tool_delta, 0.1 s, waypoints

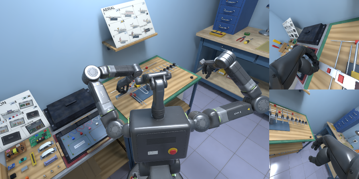R 425 614 819, 0 99 10, 4 -10 99, 28, tips 15 25 124, 24 68 125, 7 68 125, -10 40 66, -21 39 60. L -130 778 881, 0 100 0, 100 0 -3, 22, tips 15 -28 125, 24 -65 126, 6 -66 126, -10 -40 66, -21 -39 59. Base. Camera 1739, -4 66 75, 100 6 0

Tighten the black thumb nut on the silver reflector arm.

R500499500500500500499t500500499i500500500m500500500r500500500l500500501 L499499501500500555483t502486495i499509497m500508496r500500497l501500498 B500500500
